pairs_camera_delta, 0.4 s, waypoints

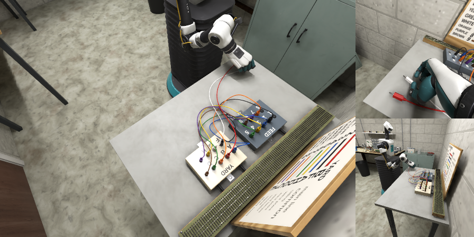R 327 -253 883, 38 27 88, 67 58 -46, 6, tips 17 32 106, 18 62 108, 7 44 74, -10 40 66, -21 39 59. Base. Camera 694, -5 -47 -88

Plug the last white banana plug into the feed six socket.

position x=+0 y=+2 z=+4 rotation rx=+8.9 ry=+6.3 rz=+9.0 grip=-1 thumb thumb_x=+1 thumb_y=+0 thumb_z=+1 index index_x=+0 index_y=+0 index_z=+0 middle middle_x=+0 middle_y=-1 middle_z=+0 ring ring_x=+0 ring_y=+0 ring_z=+0 little little_x=+0 little_y=+0 little_z=+0 | base forward=+0 left=+0 turn_left=+0.0
